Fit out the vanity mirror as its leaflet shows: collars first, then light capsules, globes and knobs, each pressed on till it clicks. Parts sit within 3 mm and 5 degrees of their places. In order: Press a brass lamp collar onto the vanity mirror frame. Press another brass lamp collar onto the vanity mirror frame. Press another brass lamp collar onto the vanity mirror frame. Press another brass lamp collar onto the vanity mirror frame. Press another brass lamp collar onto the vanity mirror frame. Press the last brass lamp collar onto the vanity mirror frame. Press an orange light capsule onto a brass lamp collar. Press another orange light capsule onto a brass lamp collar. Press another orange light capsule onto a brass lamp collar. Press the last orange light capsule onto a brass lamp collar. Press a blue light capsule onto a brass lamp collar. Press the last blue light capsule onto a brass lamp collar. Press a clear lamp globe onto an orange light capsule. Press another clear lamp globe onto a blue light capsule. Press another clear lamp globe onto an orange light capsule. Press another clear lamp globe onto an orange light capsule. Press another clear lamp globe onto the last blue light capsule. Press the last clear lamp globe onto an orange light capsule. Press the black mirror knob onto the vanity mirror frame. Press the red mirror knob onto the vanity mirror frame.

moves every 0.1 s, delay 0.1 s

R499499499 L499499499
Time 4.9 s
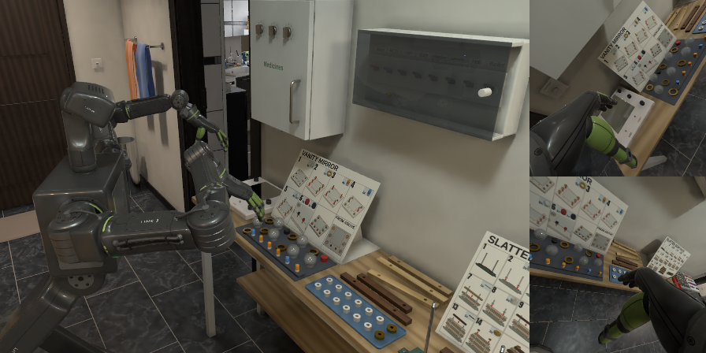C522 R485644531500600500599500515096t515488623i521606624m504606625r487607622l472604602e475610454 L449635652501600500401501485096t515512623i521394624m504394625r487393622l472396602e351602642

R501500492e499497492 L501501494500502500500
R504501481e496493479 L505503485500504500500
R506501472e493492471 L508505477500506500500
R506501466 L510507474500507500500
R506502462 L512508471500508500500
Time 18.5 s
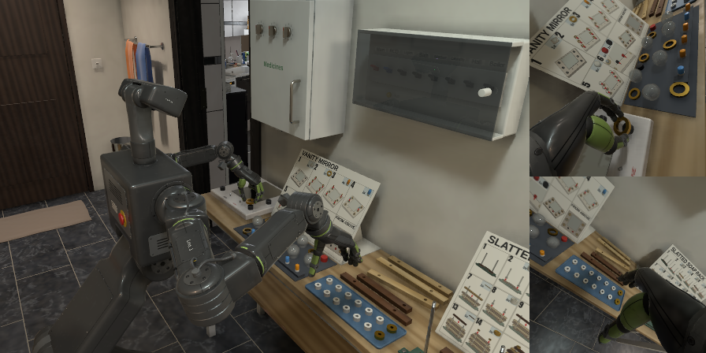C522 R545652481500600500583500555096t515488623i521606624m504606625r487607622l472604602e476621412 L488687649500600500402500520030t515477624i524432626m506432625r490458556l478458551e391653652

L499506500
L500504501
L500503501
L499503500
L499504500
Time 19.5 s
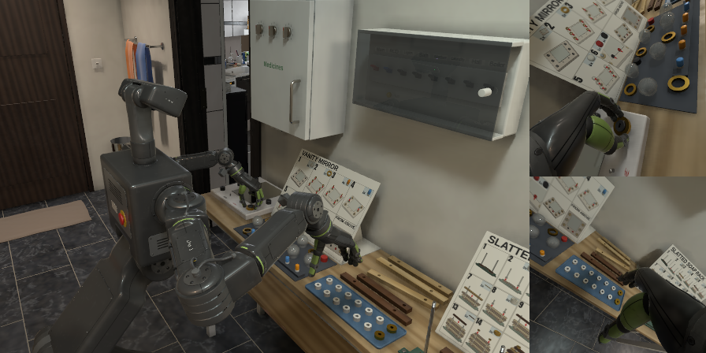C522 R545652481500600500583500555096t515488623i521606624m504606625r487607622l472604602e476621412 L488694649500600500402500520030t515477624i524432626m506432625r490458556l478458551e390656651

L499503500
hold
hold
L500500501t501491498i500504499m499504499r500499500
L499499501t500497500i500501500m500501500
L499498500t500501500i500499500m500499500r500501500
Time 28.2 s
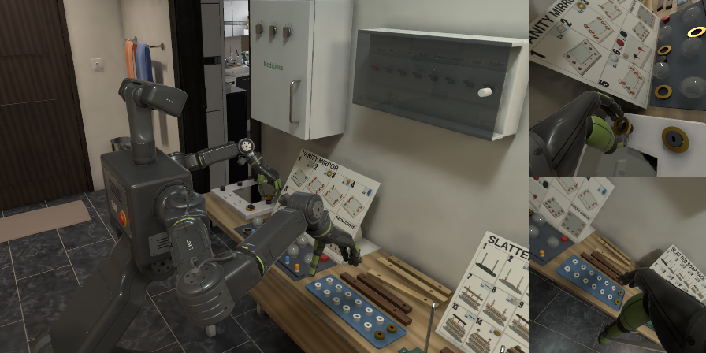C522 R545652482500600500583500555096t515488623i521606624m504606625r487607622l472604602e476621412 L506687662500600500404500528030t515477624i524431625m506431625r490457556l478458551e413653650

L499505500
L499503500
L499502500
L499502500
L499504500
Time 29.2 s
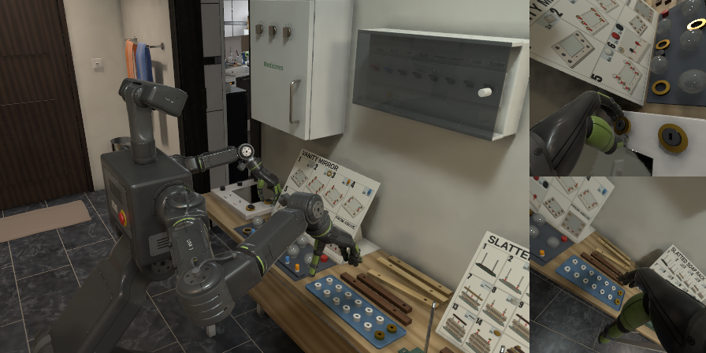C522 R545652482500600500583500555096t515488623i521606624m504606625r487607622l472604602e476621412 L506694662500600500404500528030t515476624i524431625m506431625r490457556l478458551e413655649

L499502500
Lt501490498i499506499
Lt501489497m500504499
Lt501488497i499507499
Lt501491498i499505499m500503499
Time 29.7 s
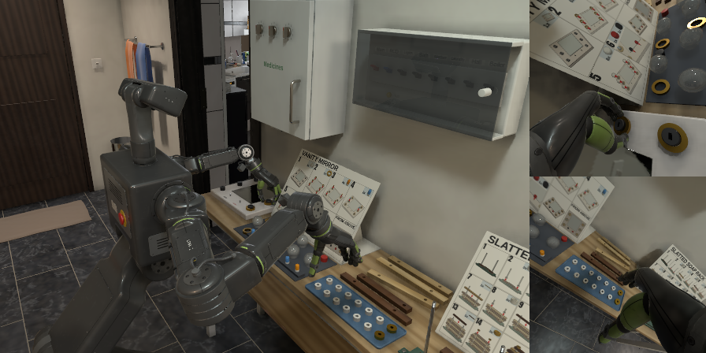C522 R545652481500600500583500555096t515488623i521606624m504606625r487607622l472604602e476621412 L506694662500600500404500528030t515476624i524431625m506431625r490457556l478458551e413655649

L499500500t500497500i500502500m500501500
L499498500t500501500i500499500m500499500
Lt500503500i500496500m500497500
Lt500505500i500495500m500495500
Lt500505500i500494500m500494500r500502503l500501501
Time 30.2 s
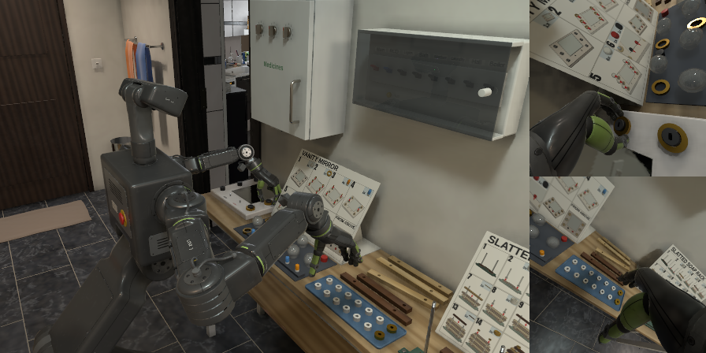C522 R545652482500600500583500555096t515488623i521606624m504606625r487607622l472604602e476621412 L506694662500600500404500528037t515480624i524428626m506428625r490457556l478458551e413655649

Lt500503500i500497500m500497500r500503504l501502505
Lr500502507l500501504
Lt500499500i499500500l500501503
L499494500r500500504l500500502
L499486500e499492504
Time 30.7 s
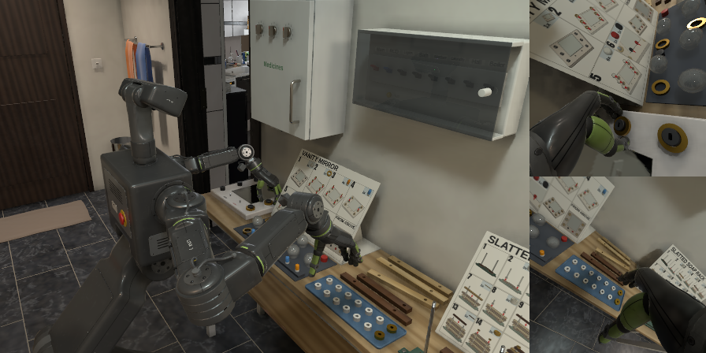C522 R545652482500600500583500555096t515488623i521606624m504606625r487607622l472604602e476621412 L506693662500600500404500528042t515482624i524424626m506425625r490460564l478460556e413655649

L496479496500498500500r500500502l501500502
L491476489500495500500
L485480477500493499500l500500502
L479491464500491500500
L477498454499490500500l500500501
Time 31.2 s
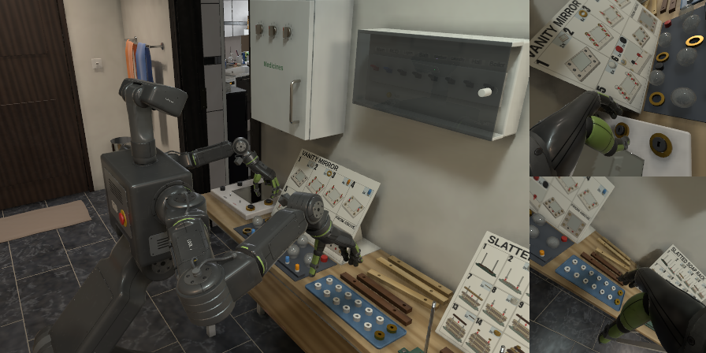C522 R545652482500600500583500555096t515488623i521606624m504606625r487607622l472604602e476621412 L500684652500600501402500518042t515481624i523424626m506425625r490460566l478460559e404653652

L478499449499490500500
L480499447499491500500
L481500446499491500500
L482501448499491500500
L484503452499491501500
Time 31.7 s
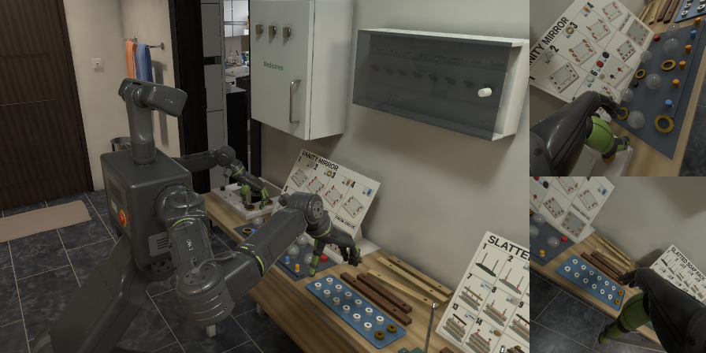C522 R545652481500600500583500555096t515488623i521606624m504606625r487607622l472604602e476621412 L490684624501600500400501500042t515481624i523424626m506425625r490460566l478461559e397657650

L487506462499493501500
L492508476
L496507488
L498503496
hold
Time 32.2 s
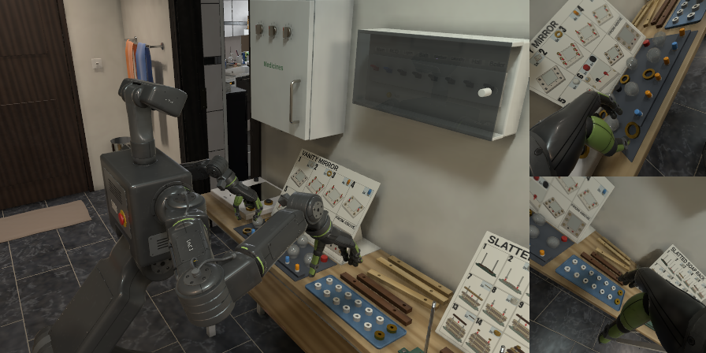C522 R545652481500600500583500555096t515488623i521606624m504606625r487607622l472604602e476621412 L486687612500600500400500494042t515481624i523424626m506425625r490460566l478461559e399662648

hold
hold
hold
L500500502
hold
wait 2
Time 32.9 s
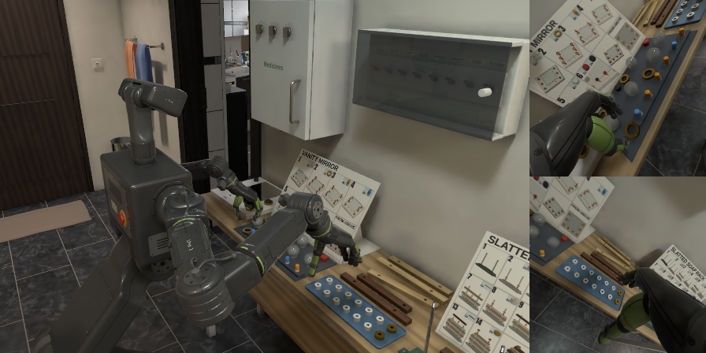C522 R545652481500600500583500555096t515488623i521606624m504606625r487607622l472604602e476621412 L486687612500600500400500494042t515481624i523424626m506425625r490460566l478461559e398662648

L499509501
L499518501
L499521501
L500518501
L500515501
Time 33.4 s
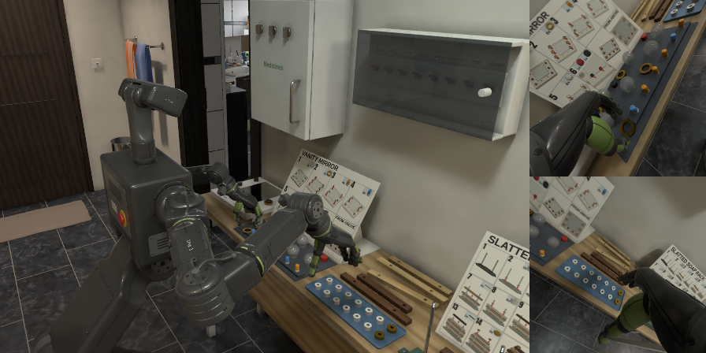C522 R545652481500600500583500555096t515488623i521606624m504606625r487607622l472604602e476621412 L486695612500600500400500494042t515481624i523424626m506425625r490460566l478461559e396664646

L499513500
L499509500
L499506501
hold
hold
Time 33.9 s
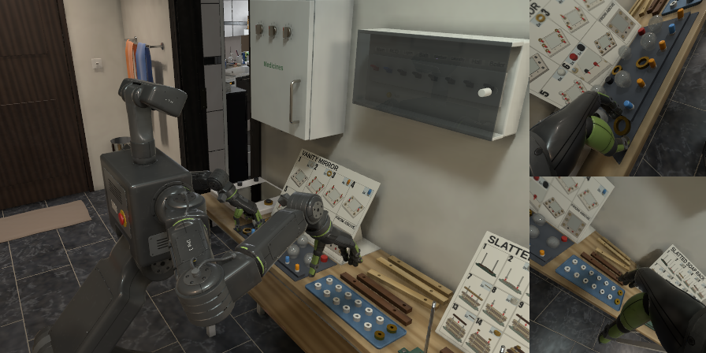C522 R545652481500600500583500555096t515488623i521606624m504606625r487607622l472604602e476621412 L486700612500600500400500494042t515481624i523424626m506425625r490460566l478461559e394666645

Lt500495500i500506500m500505500
hold
Lt500495500i500501500m500505500
Lt500496500m500505500
Lt500501500m500505500
L500500500t500497499i500505499m500501499
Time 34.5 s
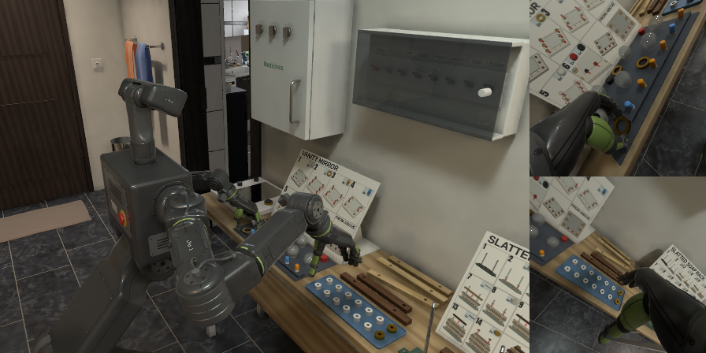C522 R545652481500600500583500555096t515488623i521606624m504606625r487607622l472604602e476621412 L486700612500600500400500494033t515477625i524427626m506430626r490460566l478461559e394666645

Lt501492498i500507499m500502499r500500498l501500498
Lt501487497i500508498m500503498r500500497
Li499505499m500505498r500500497l501500497
Lm500506498r500500497
Lr500500497l501500498
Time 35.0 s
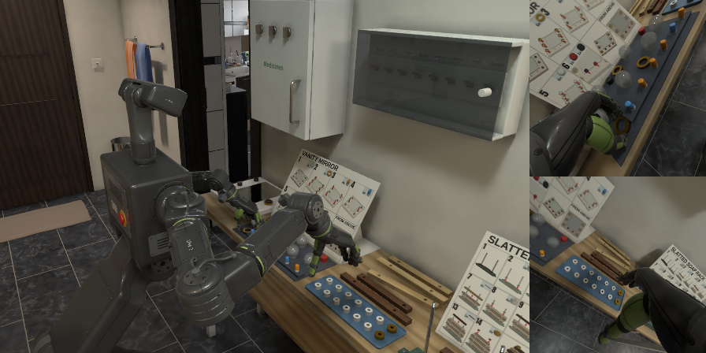C522 R545652481500600500583500555096t515488623i521606624m504606625r487607622l472604602e476621412 L486700612500600500400500494029t514475624i524430625m506431625r490460563l479460557e395666645

Li500505499r500500497l500500498
Lr500500497l500500498
L499498501
L499494501r500499497l500499498
L500487501
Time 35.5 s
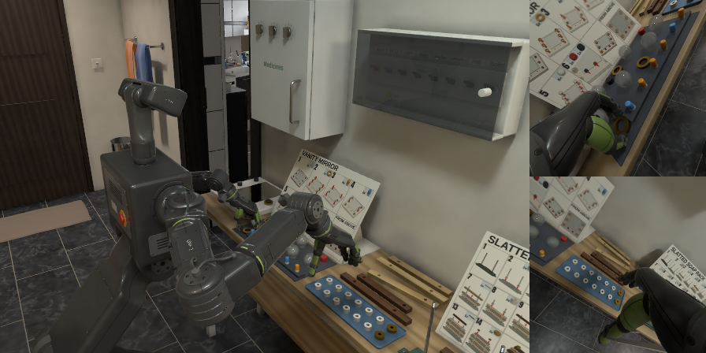C522 R545652481500600500583500555096t515488623i521606624m504606625r487607622l472604602e476621412 L486700612500600500400500494029t515475624i524430625m507431625r490460559l479460554e395666645

L500477500
L500470502r500499499l500499499
L503471509500498500500e509486508
L507476519500495500500
L512485533500494500500t502490498r499499499l500499499
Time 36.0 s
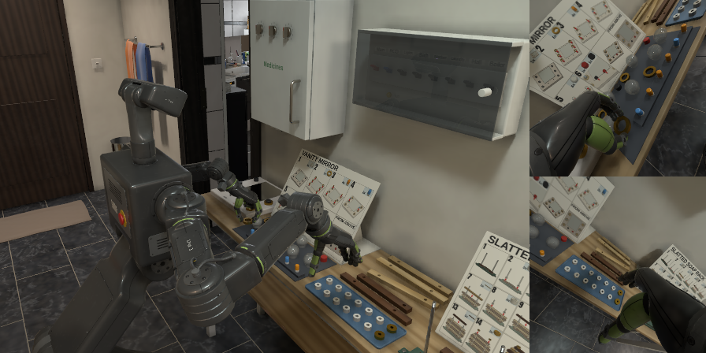C522 R545652481500600500583500555096t515488623i521606624m504606625r487607622l472604602e476621412 L487687615500600500400500492029t515475624i524430625m507431625r490459557l478459552e399660649

L517493545500493500500
L519497550500493500500
L520499550500493500500
L521499549501493500500
L523499547501493499500
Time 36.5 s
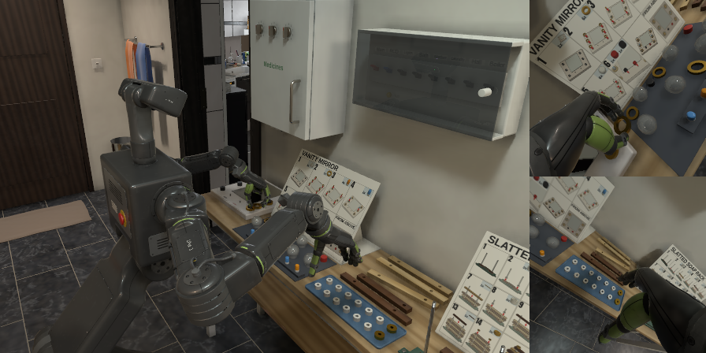C522 R545652481500600500583500555096t515488623i521606624m504606625r487607622l472604602e476621412 L497684639499600499402499479029t516475624i524430625m507431625r490458556l478458551e402656650

L526499547501493499500
L528499545501493500500
L531499543501493500500
L533500539501493499500
L533502535501493499500
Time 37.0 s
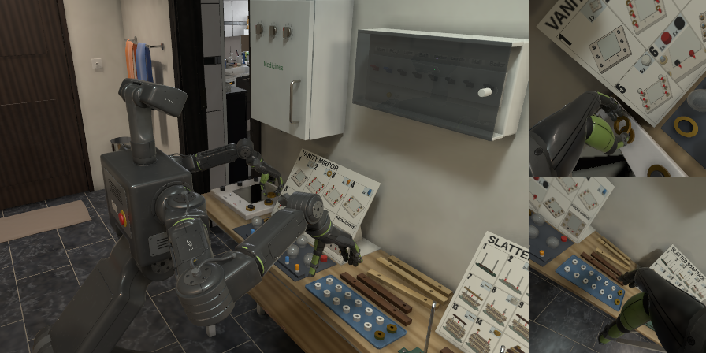C522 R545652482500600500583500555096t515488623i521606624m504606625r487607622l472604602e476621412 L512684663499600499406499467029t516475624i524430625m507431625r490458556l478458551e418653648

L530504530501494499500
L520506520
L511508511t500490498r500499500
L504506505
hold
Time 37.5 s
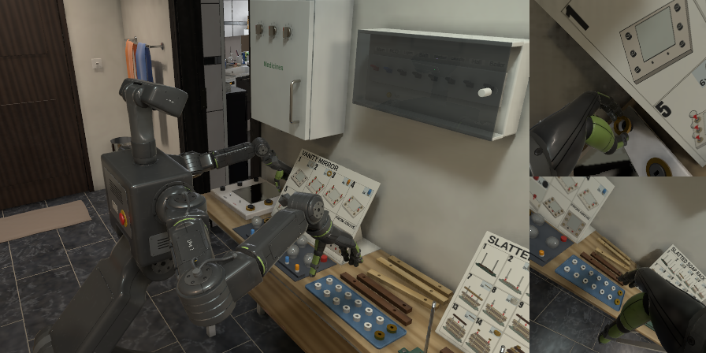C522 R545652482500600500583500555096t515488623i521606624m504606625r487607622l472604602e476621412 L524687675500600499408499461029t516475624i524430625m507431625r490458556l478458551e429650644

hold
hold
hold
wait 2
L498498499
hold
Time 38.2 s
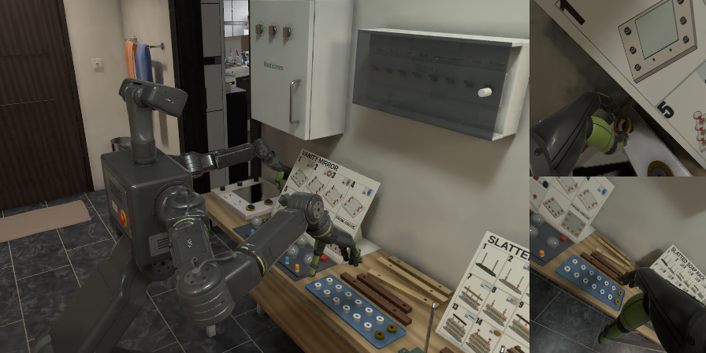C522 R545652481500600500583500555096t515488623i521606624m504606625r487607622l472604602e476621412 L524687675500600500408500461029t515475624i524430625m507431625r490457556l478458551e429650644

hold
hold
L499502500
L499505500
L499505500
L499504500
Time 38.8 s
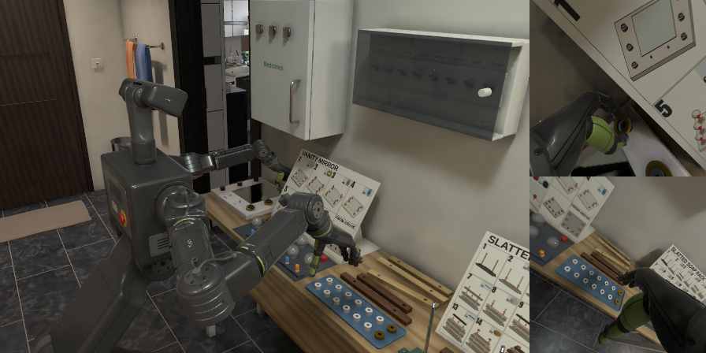C522 R545652482500600500583500555096t515488623i521606624m504606625r487607622l472604602e476621412 L524689675500600500408500461029t515475624i524430625m507431625r490457556l478458551e429651644

L499503500
L499503500
L499504500
L498506500
L498506500
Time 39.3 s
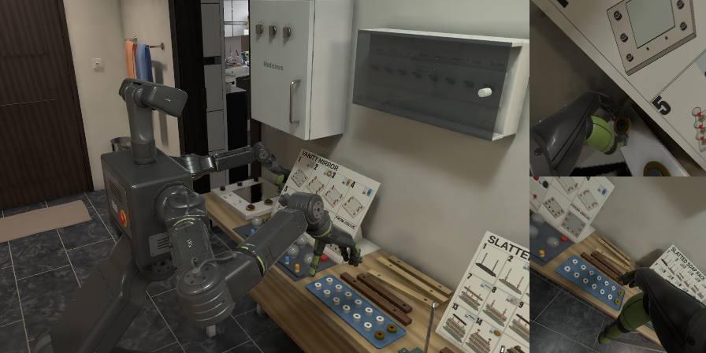C522 R545652481500600500583500555096t515488623i521606624m504606625r487607622l472604602e476621412 L524692675500600500408500461029t515475624i524430625m507431625r490457556l478458551e429652643

L499506500
L499505500
L499503500
L498502500
hold
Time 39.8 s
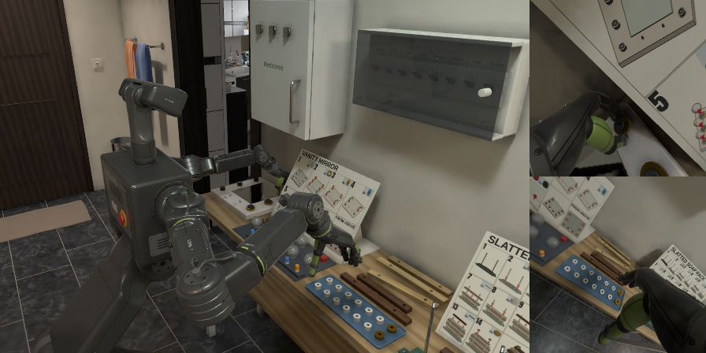C522 R545652481500600500583500555096t515488623i521606624m504606625r487607622l472604602e476621412 L524694675500600500408500461029t515475624i524430625m507431625r490457556l478458551e429653643

hold
L499500501t500495499i499502500m500503499
L499498501t499500500i500500501m500501500
Lt500502500i500498500m500498500
L498498500t500504500i500496500m500496500
Lm500496500
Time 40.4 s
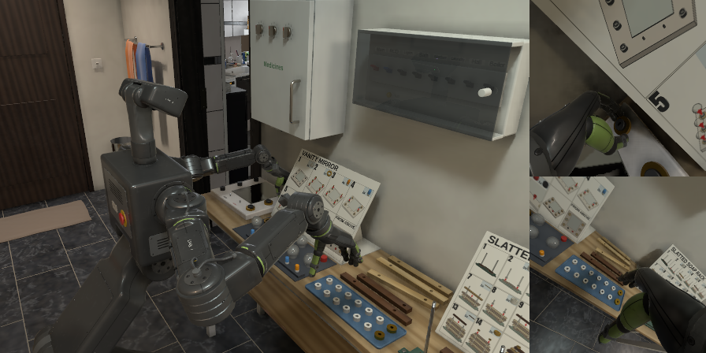C522 R545652482500600500583500555096t515488623i521606624m504606625r487607622l472604602e476621412 L524694675500600500408500461034t515478624i524428625m507429625r490457556l478458551e429653643

Lm500497500r500500501l500501501
L499498500t500502500i500499500m500498500r500502504l501502503
L499494501i500499500m500498500r500501503l501502506
L499489500500499500500r500502506l500501503
L497482498500493500500t500501500l501502503e497493505
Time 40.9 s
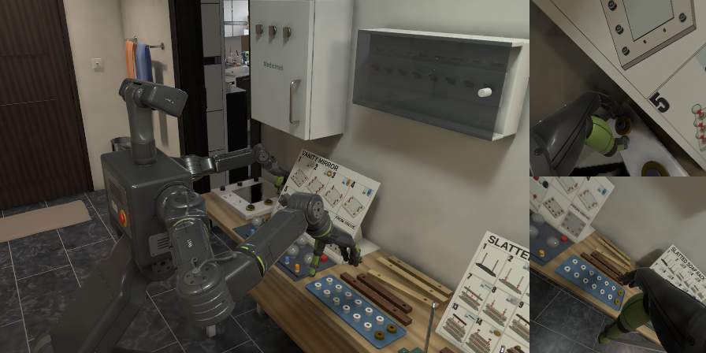C522 R545652482500600500583500555096t515488623i521606624m504606625r487607622l472604602e476621412 L524691675500600500408500460040t515481624i524425625m507425625r490459560l478460555e429652643

L493479495500488500500r500500504l501501503
L485482488500485500500r500500502l501501503
L478488480500484500500r500500502
L473493475500483500500r500500502l500500501
L471496472499483500500
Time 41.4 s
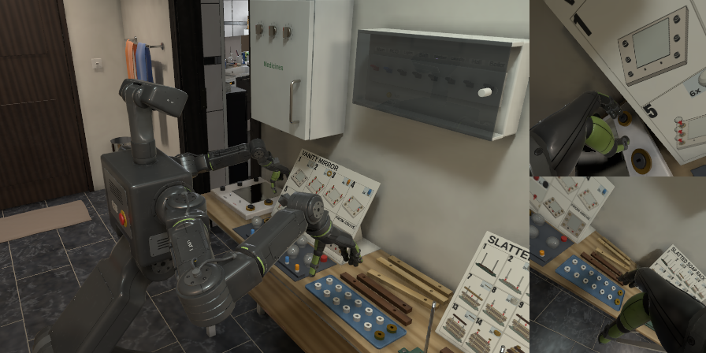C522 R545652481500600500583500555096t515488623i521606624m504606625r487607622l472604602e476621412 L515684666500600501423501437041t515481624i524425625m507425625r490460565l479461559e421653647

L473498469499483500500
L476499467500482501500
L482500464500482501500
L489500462499482501500e513507491
L496500462499483501500
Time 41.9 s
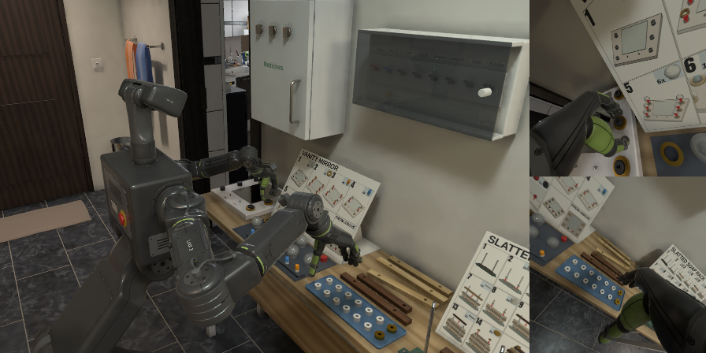C522 R545652481500600500583500555096t515488623i521606624m504606625r487607622l472604602e476621412 L505683648501600500448501415041t515481624i524425625m507425625r490460566l478461559e420659644

L502501462500484501500
L504503466500484501500
L504505474499486501500
L502507484499492501500
L501508492500497500500
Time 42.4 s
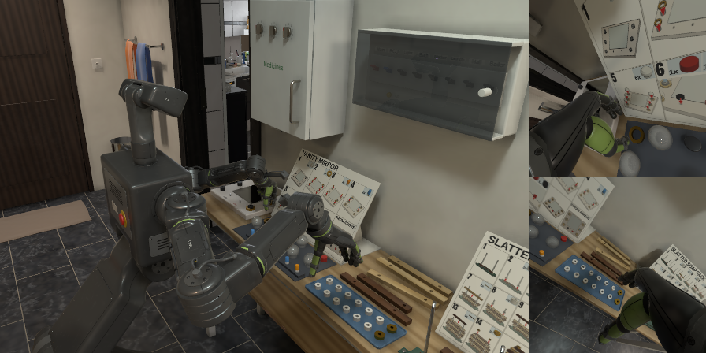C522 R545652481500600500583500555096t515488623i521606624m504606625r487607622l472604602e477621412 L506686632500600500471500404041t515481624i524425625m507425625r490460566l478461559e431663636

hold
L499501500
hold
hold
L497499499
L496501498
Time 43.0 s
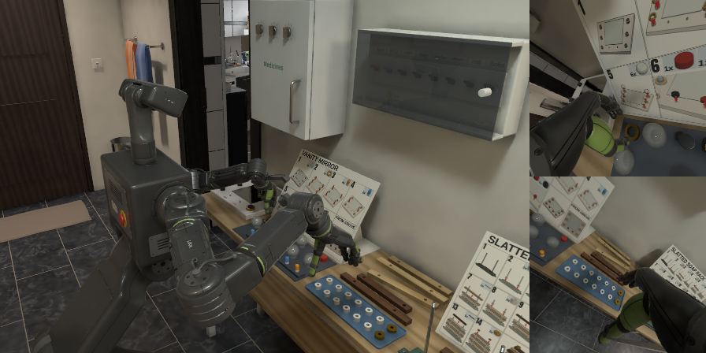C522 R545652481500600500583500555096t515488623i521606624m504606625r487607622l472604602e477621412 L506687631500600500471500404041t515481624i524425625m507425625r490460566l478461559e431664635

L497509499
L498517500
L499520501
L499518500
L499515500
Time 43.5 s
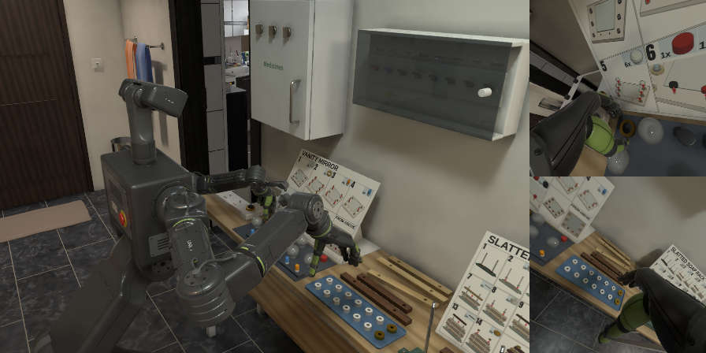C522 R545652481500600500583500555096t515488623i521606624m504606625r487607622l472604602e476621412 L506695631500600500472500404041t515481624i524425625m507425625r490460566l478461559e429667634

L499513500
L499509500
L499506501
hold
hold
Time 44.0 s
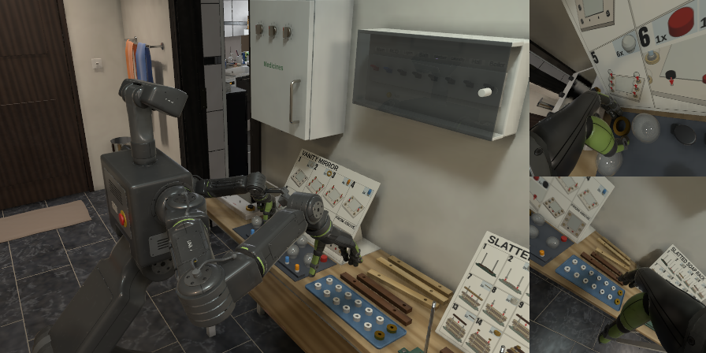C522 R545652481500600500583500555096t515488623i521606624m504606625r487607622l472604602e476621412 L506700631500600500471500404041t515481624i524425625m507425625r490460566l478461559e428669633

Lt500496500i500505500m500504500
hold
Lt500496500i500505500m500504500
Lt500497500i500505500m500504500
Lt500500501i500505500m500504500
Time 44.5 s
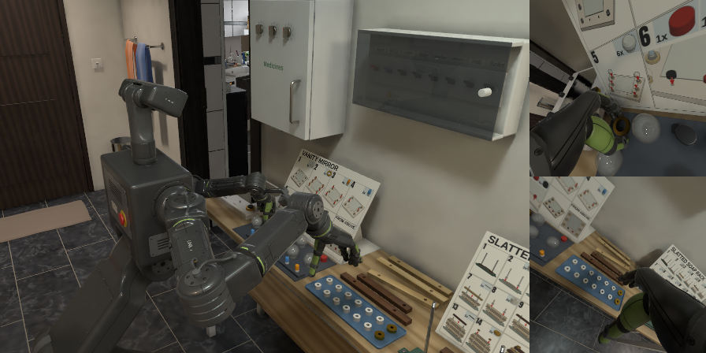C522 R545652481500600500583500555096t515488623i521606624m504606625r487607622l472604602e476621412 L506700631500600500472500404033t515478624i524430626m507429625r490460566l478461559e428669633

Lt500502500i499500500m500505500
Lt501498500i499502500m499500500
Lt501492498i499503499m500501499r500500499
Lt501488498i500506499m500502499r500500497l501500497
Lt500491498i500505498
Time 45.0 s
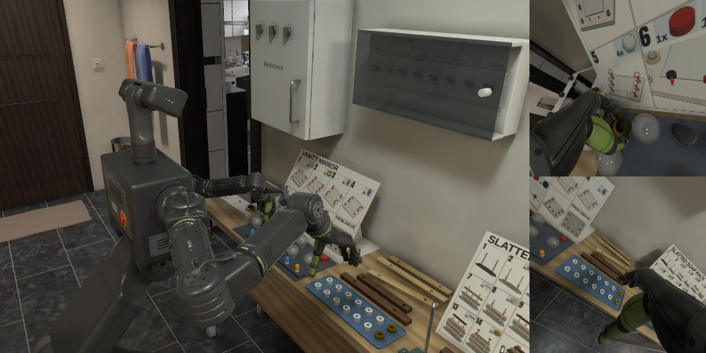C522 R545652481500600500583500555096t515488623i521606624m504606625r487607622l472604602e476621412 L506700631500600500472500404031t515477624i524432626m506431625r490460565l479461558e428669633

Li500506499r500500497
L499497500t501492499m500504499r500500497l501499497e502496502
L499491500
L499483500t501491499i499505499r500500497
L500474500r500499497l500500498
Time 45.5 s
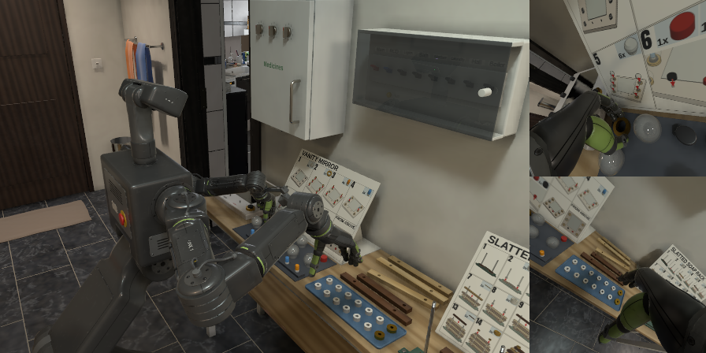C522 R545652481500600500583500555096t515488623i521606624m504606625r487607622l472604602e476621412 L506696631500600500472500404030t515477624i524433626m507431625r490460560l479460554e429667634

L497470504t501490498l500500498
L492471510500501500500r500499497l500499498
L484478520i499506499
L475488532500502501500r500499498l500499499
L469494539t501490498i499506498l500499499e463492523
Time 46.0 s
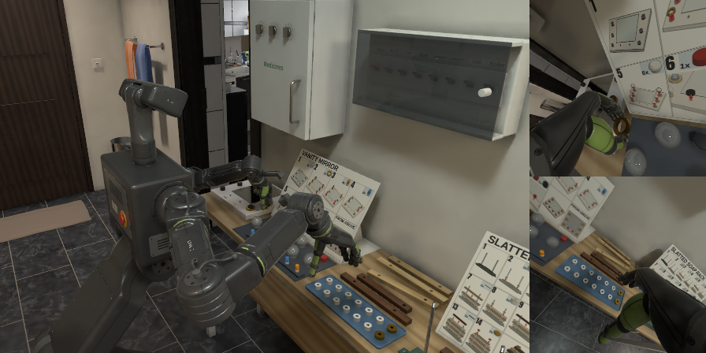C522 R545652481500600500583500555096t515488623i521606624m504606625r487607622l472604602e476621412 L500684639500600500470500405030t515477624i524432626m507431625r490458557l479459551e424663640

L467497541500501500500m499504499r499499499e458492522
L467499540500501500500r499499499l500499500e457493518
L468500540500502500500t502489498e457493515
L468499541e457490513
L467499541500501500500
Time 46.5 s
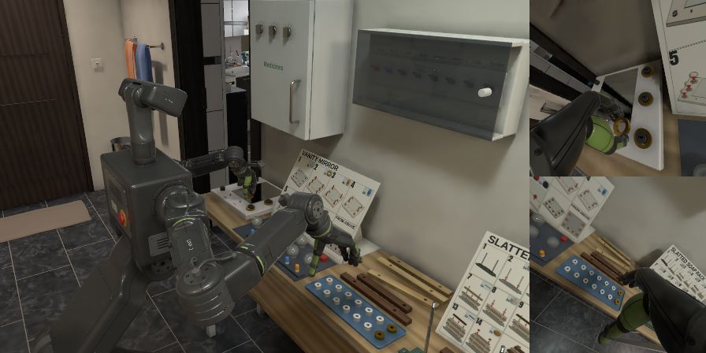C522 R545652481500600500583500555096t515488623i521606624m504606625r487607622l472604602e476621412 L482684661500600500467500406030t515477624i524432625m506431625r490457556l478458551e401658649

L467499541500502500500
L467499541
L468499540500501500500
L468500541500501500500
L470501539500501500500
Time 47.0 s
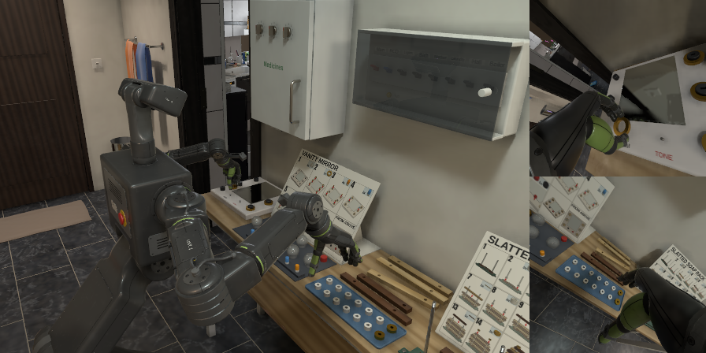C522 R544652482500600500583500555096t515488623i521606624m504606625r487607622l472604602e476621412 L464684683500600500465500406030t515477624i524432625m506431625r490457556l478458551e380650652

L472503535500501500500
L478506527500501499500t500489498
L486508517
L493506509
hold
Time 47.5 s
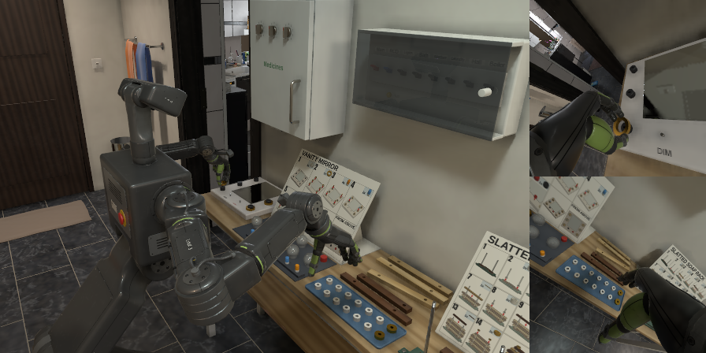C522 R544652482500600500583500555096t515488623i521606624m504606625r487607622l472604602e476621412 L454687696500600500463500407029t514477624i524432625m506431625r490457556l478458551e371646652

hold
hold
Lm501505498
hold
L501500500
hold
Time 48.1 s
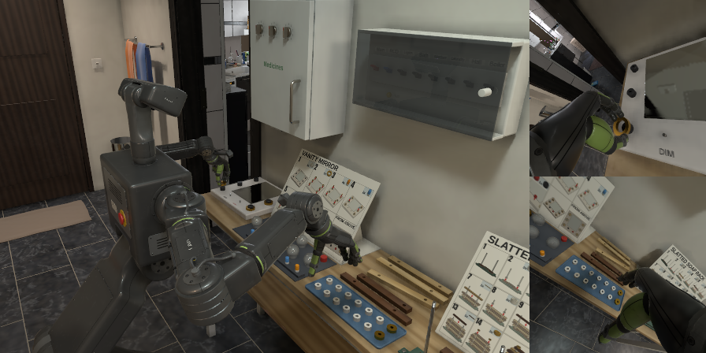C522 R544652482500600500583500555096t515488623i521606624m504606625r487607622l472604602e476621412 L454687696500600500463500407029t514477624i524433625m507432625r490457556l478458551e371646652

hold
hold
L500502499
L500505499
L501506499
L500504500
